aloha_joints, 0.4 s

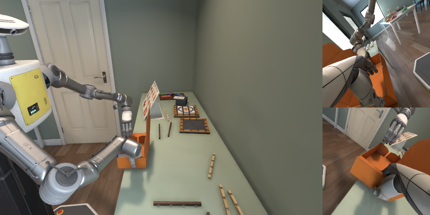R joints 42 28 -66 93 65 -50 -27, 549 12 805, 0 0 -100, 5 100 0, 3, tips 19 53 131, 25 72 135, 6 72 133, -11 71 130. L joints 14 55 -28 115 89 -63 -51, 487 254 893, 1 -14 -99, -10 99 -14, 76, tips 11 -6 134, 25 -96 135, 6 -99 135, -11 -100 131. Torso joints 836. Base. Camera 651 -824 1524, 7 92 -39, 100 -8 -2
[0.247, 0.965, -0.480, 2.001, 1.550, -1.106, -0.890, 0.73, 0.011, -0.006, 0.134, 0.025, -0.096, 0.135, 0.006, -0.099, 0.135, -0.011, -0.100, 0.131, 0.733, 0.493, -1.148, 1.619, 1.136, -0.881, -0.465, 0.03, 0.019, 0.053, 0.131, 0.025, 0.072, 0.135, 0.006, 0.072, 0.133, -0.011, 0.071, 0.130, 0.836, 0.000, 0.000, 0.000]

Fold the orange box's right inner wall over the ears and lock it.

[0.371, 0.812, -0.652, 2.126, 1.289, -1.142, -0.591, 0.51, 0.013, -0.017, 0.134, 0.025, -0.084, 0.135, 0.006, -0.086, 0.135, -0.011, -0.086, 0.131, 0.744, 0.490, -1.149, 1.607, 1.161, -0.888, -0.489, 0.00, 0.014, 0.079, 0.116, 0.023, 0.050, 0.127, 0.006, 0.062, 0.128, -0.011, 0.069, 0.130, 0.836, 0.000, 0.000, 0.000]
